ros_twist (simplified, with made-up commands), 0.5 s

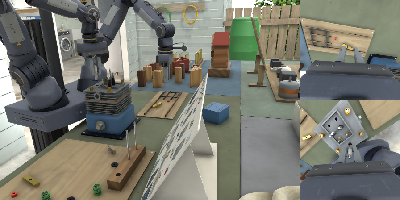R 257 -45 240, 0 0 -100, -40 -92 0, 20. L 446 242 154, 0 0 -100, 22 -98 0, 26. Base. Camera 926 -806 462, -45 82 -34, 88 47 -5

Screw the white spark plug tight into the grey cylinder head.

right_twist: {linear: {x: -0.002, y: 0.001, z: -0.043}, angular: {x: 0.00, y: 0.00, z: 0.00}}
right_gripper: {position: 0.000}
left_twist: {linear: {x: 0.000, y: 0.000, z: 0.000}, angular: {x: 0.00, y: 0.00, z: 0.00}}
left_gripper: {position: 0.026}
cmd_vel: {linear: {x: 0.000, y: 0.000}, angular: {z: 0.000}}
